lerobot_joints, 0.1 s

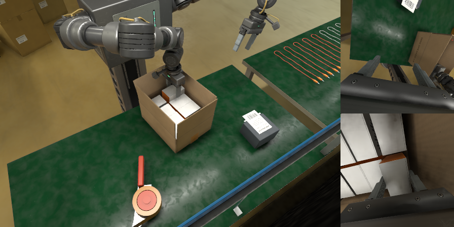R joints 109 -12 -110 118 -60 6 -54, 329 39 133, 0 0 -100, -100 -5 0, 59. L joints 135 65 -119 120 -73 32 -29, 420 357 294, 1 -34 -94, 3 -94 34, 90. Torso joints 716. Base. Camera 905 -374 875, -50 34 -79, 58 82 -2
{"right_j1.pos": 109.0, "right_j2.pos": -12.4, "right_j3.pos": -109.8, "right_j4.pos": 118.3, "right_j5.pos": -60.3, "right_j6.pos": 5.5, "right_j7.pos": -53.7, "right_grip.pos": 54, "left_j1.pos": 134.7, "left_j2.pos": 65.0, "left_j3.pos": -119.3, "left_j4.pos": 120.3, "left_j5.pos": -73.1, "left_j6.pos": 32.5, "left_j7.pos": -29.2, "left_grip.pos": 82, "t1.pos": 716.1, "forward.pos": 0.0, "left.pos": 0.0, "turn_left.pos": 0.0}

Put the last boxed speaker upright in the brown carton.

{"right_j1.pos": 108.8, "right_j2.pos": -12.4, "right_j3.pos": -110.0, "right_j4.pos": 117.9, "right_j5.pos": -60.4, "right_j6.pos": 5.3, "right_j7.pos": -54.1, "right_grip.pos": 51, "left_j1.pos": 134.7, "left_j2.pos": 65.0, "left_j3.pos": -119.3, "left_j4.pos": 120.3, "left_j5.pos": -73.1, "left_j6.pos": 32.5, "left_j7.pos": -29.3, "left_grip.pos": 82, "t1.pos": 716.1, "forward.pos": 0.1, "left.pos": 0.0, "turn_left.pos": 0.0}
